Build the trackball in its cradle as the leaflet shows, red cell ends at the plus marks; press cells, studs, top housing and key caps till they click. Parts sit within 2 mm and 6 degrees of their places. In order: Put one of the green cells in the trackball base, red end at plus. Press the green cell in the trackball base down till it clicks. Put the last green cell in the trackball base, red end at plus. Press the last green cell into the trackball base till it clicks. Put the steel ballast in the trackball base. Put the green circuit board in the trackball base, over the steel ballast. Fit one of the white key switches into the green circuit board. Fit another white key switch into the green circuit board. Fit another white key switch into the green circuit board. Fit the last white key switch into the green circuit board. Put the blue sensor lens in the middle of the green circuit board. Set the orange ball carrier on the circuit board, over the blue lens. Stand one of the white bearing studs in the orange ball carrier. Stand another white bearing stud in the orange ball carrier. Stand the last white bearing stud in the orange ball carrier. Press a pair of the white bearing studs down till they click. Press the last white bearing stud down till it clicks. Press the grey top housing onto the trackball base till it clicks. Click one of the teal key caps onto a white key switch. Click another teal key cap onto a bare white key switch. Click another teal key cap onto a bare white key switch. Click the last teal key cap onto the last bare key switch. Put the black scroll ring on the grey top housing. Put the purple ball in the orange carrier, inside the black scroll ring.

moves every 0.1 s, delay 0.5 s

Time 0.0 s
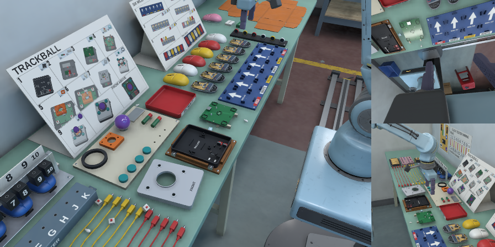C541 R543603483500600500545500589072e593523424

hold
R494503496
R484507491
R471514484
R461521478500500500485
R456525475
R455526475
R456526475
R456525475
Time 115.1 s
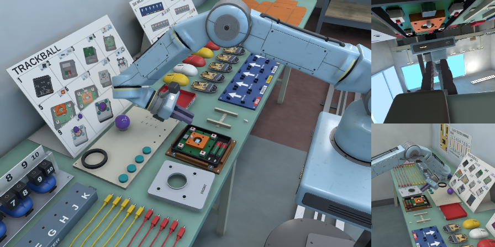C541 R503646424587545482520501598013e523574427

hold
R503500502501501502500
R510501506504503506500
R517503510507506511503
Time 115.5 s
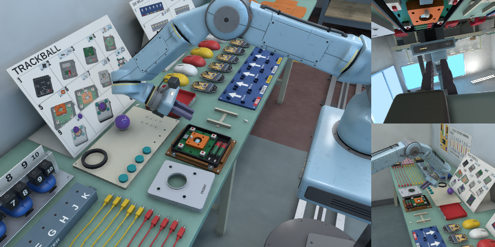C541 R503643424588545482520501598013e523570427

R521506511508508514500e521464518
R523508512509508515500e523464518
R523509513510508516500
R525509514511509518500
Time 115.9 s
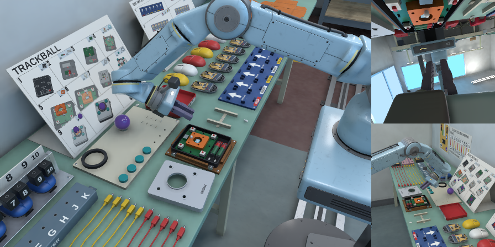C541 R504643424587546482520501598013e523569427

R527510516511510519500
R527510517511510519500
R527509517512509520500
R528509517512509520500
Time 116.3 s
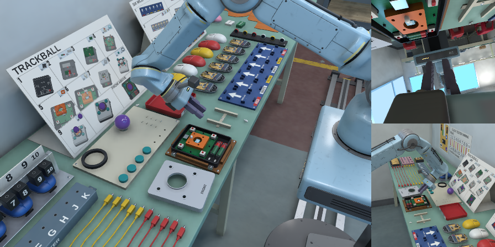C541 R513646429575563479531495595016e531555434

R528509518512510519500
R526509518511510519500
R525509517511509519500
R523511516511508517500
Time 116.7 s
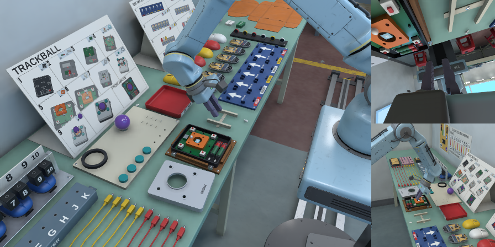C541 R524650435552584482547490588016e543540438

R522512514510508516500
R520514513509507515500
R518517512507506513500
R512516509506504509500
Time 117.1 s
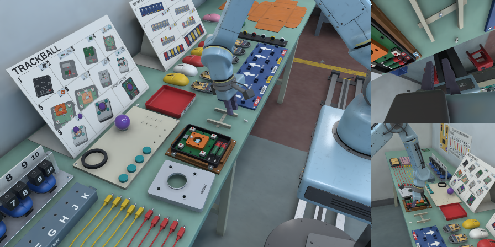C541 R536654443524597492562491578016e553529438

R505510505503502504500
R501504500
R500502500
hold
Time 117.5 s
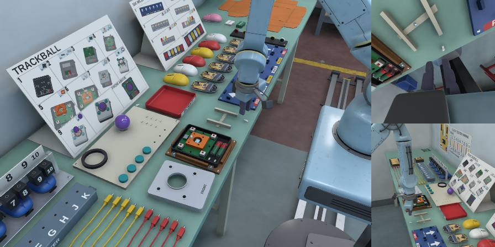C541 R547660449499600505573497568016e554528437

hold
hold
R500508500504497504500
R500515501508495507500
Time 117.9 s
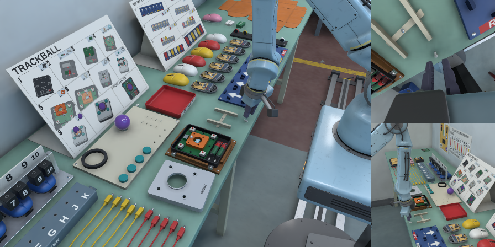C541 R550664452491599510576500565016e550532439

R499516501507496505500
R500513501
R501508501501500501500
R501503501
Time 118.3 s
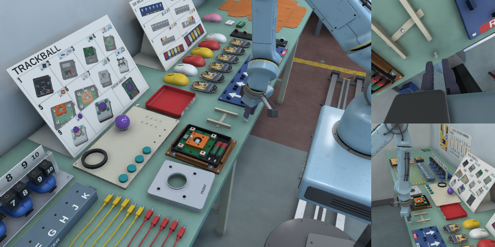C541 R550665452490599511575500566016e550533439

hold
hold
R500500500500500500490
hold
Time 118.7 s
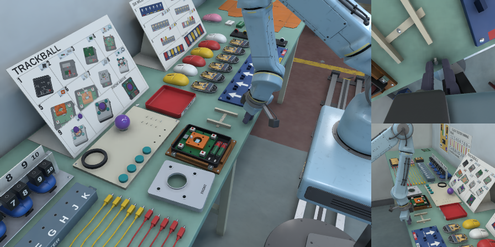C541 R550671452484597518572499569016e541541437

hold
hold
hold
R500500500500500500497
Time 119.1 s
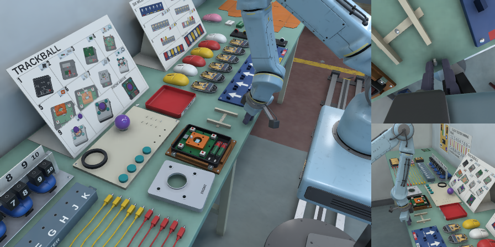C541 R550672452484597518572499569016e541542437

hold
hold
R495490497495502498500
R490481493491504496500
